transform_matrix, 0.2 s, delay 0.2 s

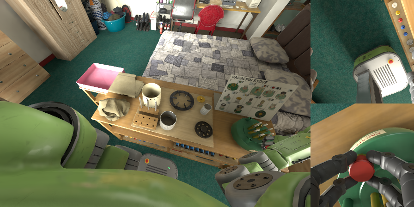R 385 -619 104, 0 0 -100, 38 92 0, 11, tips 19 -14 146, 18 13 146, -18 12 145, -18 -13 146. L 84 527 60, 0 0 -100, 87 -50 0, 126, tips 18 74 147, 18 -74 147, -18 -74 147, -18 74 147. Base. Camera 99 17 787, 51 14 -85, 26 -97 0
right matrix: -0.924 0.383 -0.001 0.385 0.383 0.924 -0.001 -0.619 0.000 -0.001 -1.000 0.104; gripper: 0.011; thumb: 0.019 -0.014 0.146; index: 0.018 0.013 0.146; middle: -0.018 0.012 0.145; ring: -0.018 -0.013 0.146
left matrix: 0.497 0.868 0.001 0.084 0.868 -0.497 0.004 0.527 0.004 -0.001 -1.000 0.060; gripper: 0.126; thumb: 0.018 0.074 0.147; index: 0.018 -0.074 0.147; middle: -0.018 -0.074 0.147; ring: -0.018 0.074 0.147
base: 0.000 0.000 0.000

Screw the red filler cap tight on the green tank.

right matrix: -0.999 0.045 -0.003 0.384 0.045 0.999 0.001 -0.619 0.003 0.001 -1.000 0.105; gripper: 0.016; thumb: 0.019 -0.016 0.146; index: 0.018 0.016 0.146; middle: -0.018 0.014 0.145; ring: -0.018 -0.016 0.146
left matrix: 0.497 0.868 0.002 0.084 0.868 -0.497 0.002 0.527 0.003 0.000 -1.000 0.060
